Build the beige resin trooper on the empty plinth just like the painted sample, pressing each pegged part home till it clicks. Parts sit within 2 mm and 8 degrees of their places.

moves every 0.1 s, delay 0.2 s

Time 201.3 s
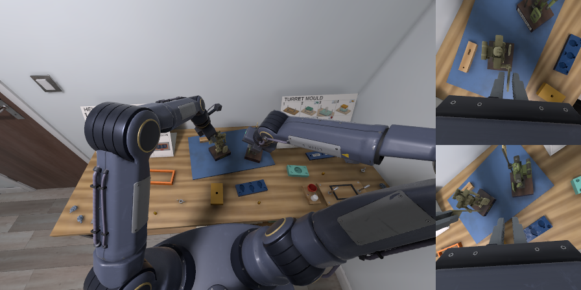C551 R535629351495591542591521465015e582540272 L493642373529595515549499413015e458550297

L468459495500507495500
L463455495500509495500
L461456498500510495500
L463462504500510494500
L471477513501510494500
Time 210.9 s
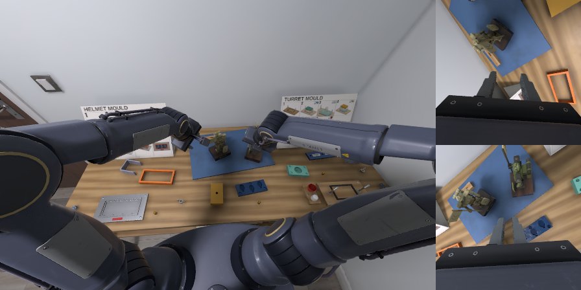C551 R535629351495591542591521465015e583541273 L474626356511589545446543428045e441534267

hold
hold
hold
hold
hold
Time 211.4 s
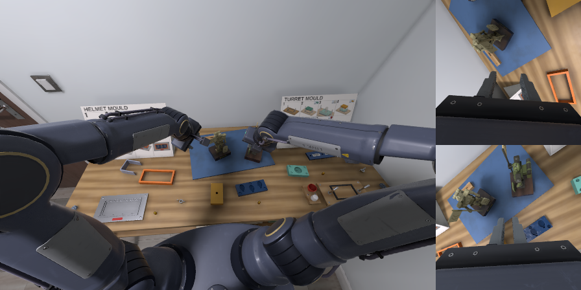C551 R535629351495591542591521465015e583541273 L474626356511589545446543428045e441534267

done
